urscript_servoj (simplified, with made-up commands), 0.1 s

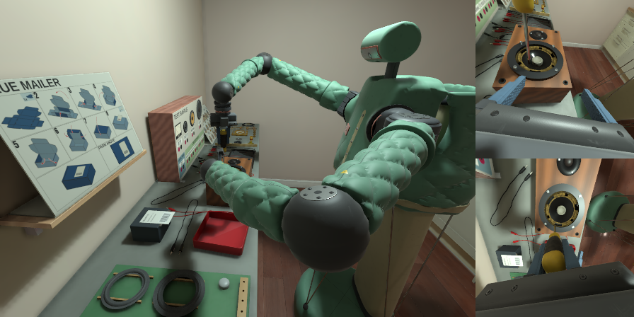R joints 114 26 -108 109 -72 76 -33, 690 22 1118, 0 0 -100, -94 -34 0, 29. L joints 90 57 -106 116 -40 42 -75, 639 103 984, -18 -83 -53, -98 21 0, 110. Torso joints 692. Base. Camera 495 952 1443, 13 -91 -40, -99 -14 1
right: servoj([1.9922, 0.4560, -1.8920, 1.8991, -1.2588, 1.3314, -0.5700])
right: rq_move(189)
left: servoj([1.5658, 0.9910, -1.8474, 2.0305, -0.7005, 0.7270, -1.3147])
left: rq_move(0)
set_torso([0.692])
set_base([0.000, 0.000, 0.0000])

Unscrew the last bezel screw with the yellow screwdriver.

right: servoj([2.0410, 0.4478, -1.9395, 1.9310, -1.2297, 1.2886, -0.0964])
right: rq_move(211)
set_base([0.000, 0.000, 0.0004])
